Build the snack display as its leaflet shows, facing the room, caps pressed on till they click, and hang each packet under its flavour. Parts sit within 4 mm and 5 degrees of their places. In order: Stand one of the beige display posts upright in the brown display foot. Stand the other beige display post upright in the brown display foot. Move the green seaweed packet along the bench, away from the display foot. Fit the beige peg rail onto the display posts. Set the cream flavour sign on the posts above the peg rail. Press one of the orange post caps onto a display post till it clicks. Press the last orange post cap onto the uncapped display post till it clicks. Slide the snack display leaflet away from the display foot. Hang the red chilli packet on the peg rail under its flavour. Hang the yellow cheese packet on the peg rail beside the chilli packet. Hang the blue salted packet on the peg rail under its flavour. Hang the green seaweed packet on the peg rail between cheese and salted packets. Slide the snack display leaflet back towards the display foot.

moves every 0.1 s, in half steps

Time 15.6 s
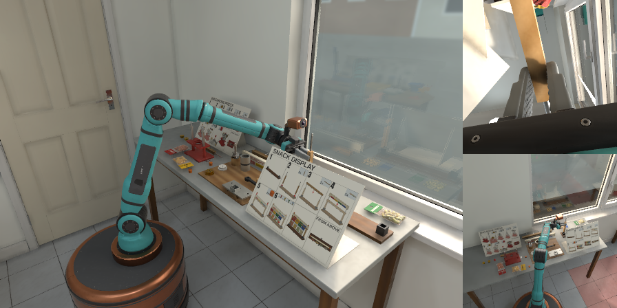C525 R583646549560518422579500561017

hold
R497498500
R498504503498500499500
R498508503
R498512503
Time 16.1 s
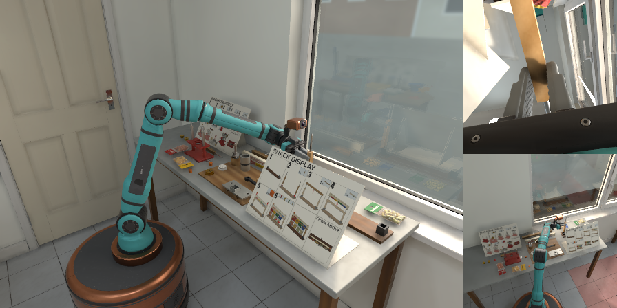C525 R583647549560517422579500561017

R499512502
R499512502
R498512503
R498512503
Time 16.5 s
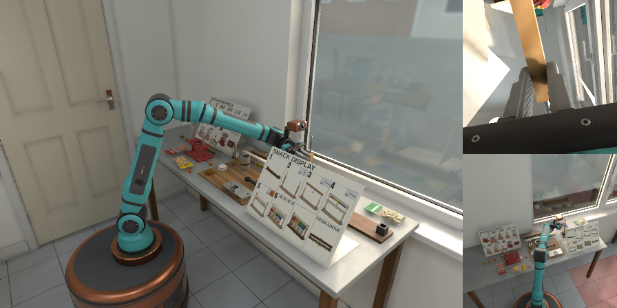C525 R583649549560517422579500561017

R498512503
R499516502
R499498502500500500500
R500498500
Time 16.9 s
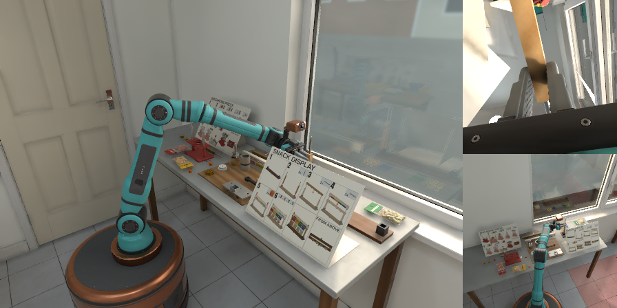C525 R582649549560516422579500561017

hold
hold
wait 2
R500496500502500501500
R500488500
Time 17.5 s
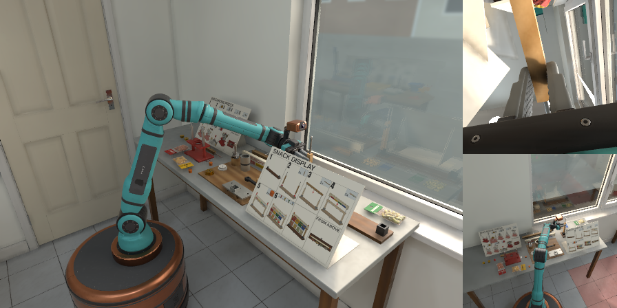C525 R583649549560517422579500561017

R500478500
R497478500
hold
hold
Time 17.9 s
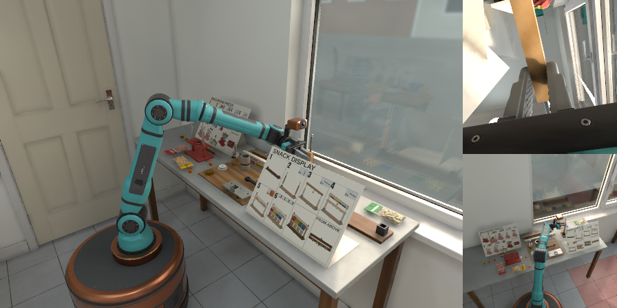C525 R583647549560518422579500561017

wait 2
R497498500
R498502499
R498508499
R498512499
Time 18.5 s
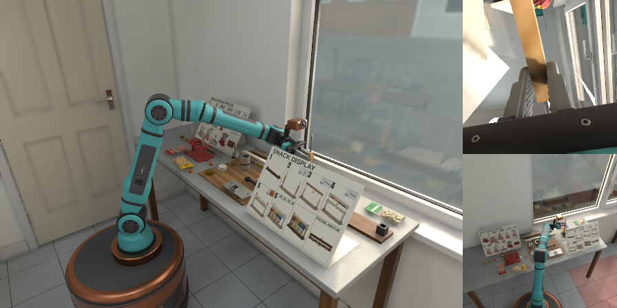C525 R583647549560517422579500561017

R498512499
R498512499
R498512499
R497514500
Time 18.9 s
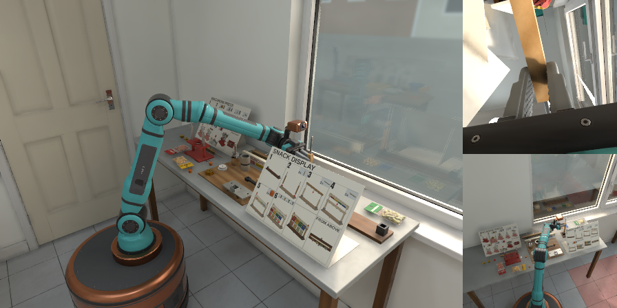C525 R583649549560517422579500561017

R500518500502500501500
R500498500500500500500
hold
R500498500502500501500
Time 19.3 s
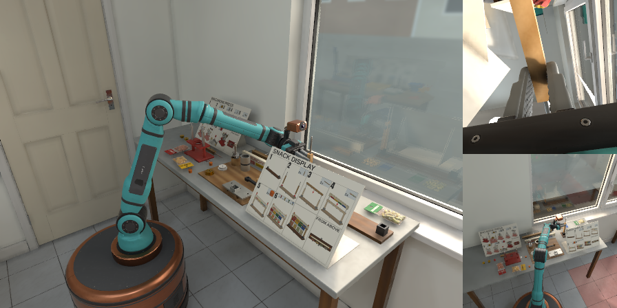C525 R583649549560517422579500561017

hold
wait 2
R498488499
R498478499
R498476499
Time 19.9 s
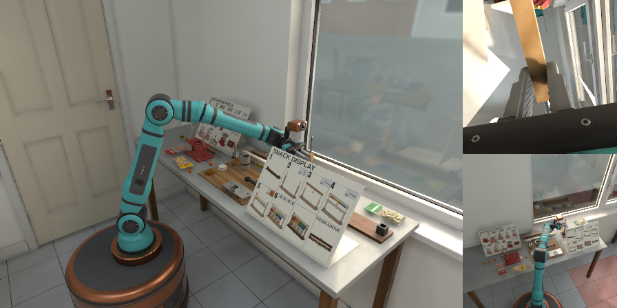C525 R583648549560517422579500561017

hold
hold
hold
hold
R497498500
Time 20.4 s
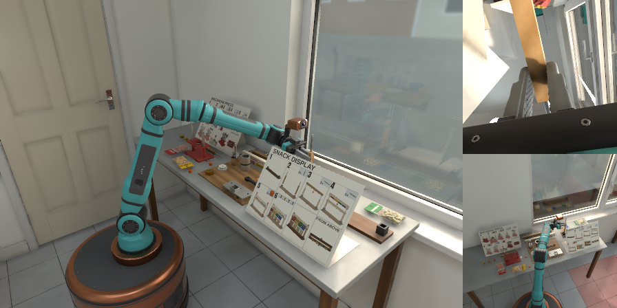C525 R583647549560517422579499561017

R497504500
R497508500
R499512502
R499512502
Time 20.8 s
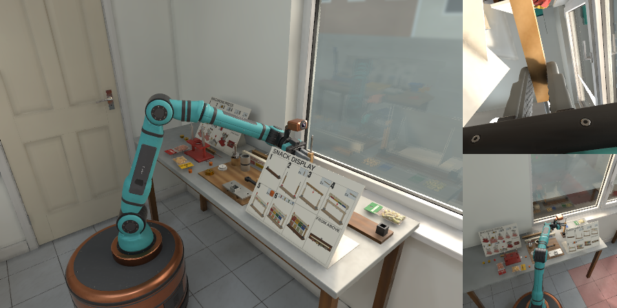C525 R583648549560517422579499561017

R497512500
R497512500
R497512500
R497518500
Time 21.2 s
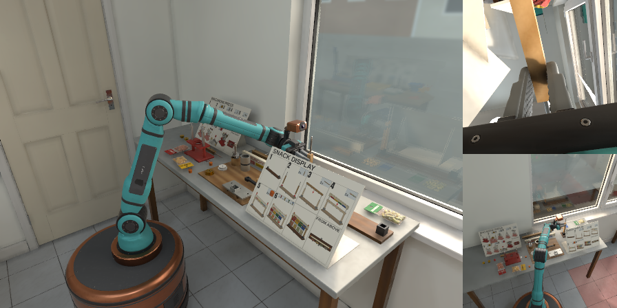C525 R583649549560516422579499561017

R500498500500500500500
R500498500500500503500
hold
hold
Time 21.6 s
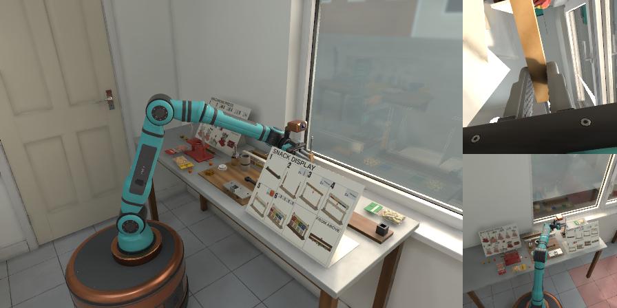C525 R583649549560517422579499561017

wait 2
R497488500
R497478500
R496476502
hold
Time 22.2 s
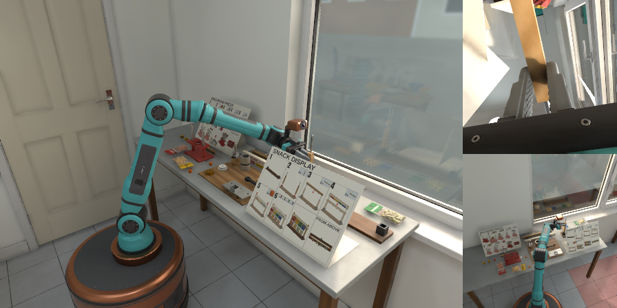C525 R583647549560517422579500561017

hold
hold
hold
E500508
E500531
